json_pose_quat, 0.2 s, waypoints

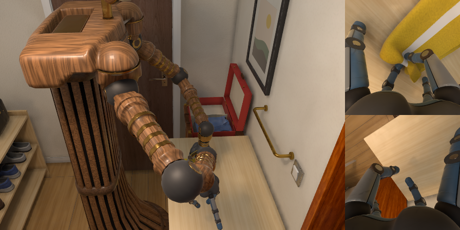R 401 -326 239, 0 0 -100, 94 33 0, 30, tips 0 -25 179, 144 0 159, 0 25 178, -145 0 159. L 436 44 85, -9 0 -100, -100 1 9, 8, tips 0 20 177, 122 0 174, -1 -7 176, -116 0 177. Base. Camera 223 -1177 1341, 4 81 -58, 100 -6 -1
{"right": {"position": [0.401, -0.326, 0.239], "rotation": [0.002, 0.577, 0.817, 0.001], "gripper": 0.030, "thumb": [0.000, -0.025, 0.179], "index": [0.144, 0.000, 0.159], "middle": [0.000, 0.025, 0.178], "ring": [-0.145, 0.000, 0.159]}, "left": {"position": [0.436, 0.044, 0.085], "rotation": [0.034, 0.703, -0.710, -0.031], "gripper": 0.008, "thumb": [0.000, 0.020, 0.177], "index": [0.122, 0.000, 0.174], "middle": [-0.001, -0.007, 0.176], "ring": [-0.116, 0.000, 0.177]}, "base": [0.000, 0.000, 0.000]}

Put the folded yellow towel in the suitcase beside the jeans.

{"right": {"position": [0.402, -0.326, 0.239], "rotation": [0.003, 0.571, 0.821, 0.000], "gripper": 0.031, "index": [0.146, 0.000, 0.157], "middle": [0.000, 0.026, 0.179], "ring": [-0.146, 0.000, 0.157]}, "left": {"position": [0.433, 0.043, 0.115], "rotation": [0.033, 0.703, -0.710, -0.030], "gripper": 0.000, "thumb": [0.000, 0.003, 0.167], "index": [0.119, 0.000, 0.176], "middle": [0.000, 0.018, 0.158], "ring": [-0.116, 0.000, 0.176]}}
